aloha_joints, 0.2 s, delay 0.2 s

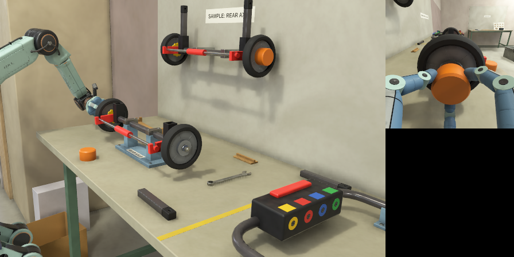R joints -21 45 92 -74 102 -89, 476 -49 103, 2 -100 -3, -86 -1 -50, 48, tips 0 -29 145, 28 16 146, -30 17 146. Torso joints 157. Base. Camera -91 -1442 422, 57 78 -25, 81 -59 2
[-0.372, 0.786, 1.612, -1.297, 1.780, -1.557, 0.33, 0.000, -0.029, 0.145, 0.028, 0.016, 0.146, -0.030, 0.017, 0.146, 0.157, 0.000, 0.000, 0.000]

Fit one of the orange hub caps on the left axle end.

[-0.346, 0.705, 1.657, -1.265, 1.675, -1.584, 0.23, 0.000, 0.007, 0.125, -0.016, -0.010, 0.113, 0.015, -0.009, 0.114, 0.157, 0.000, 0.000, 0.000]
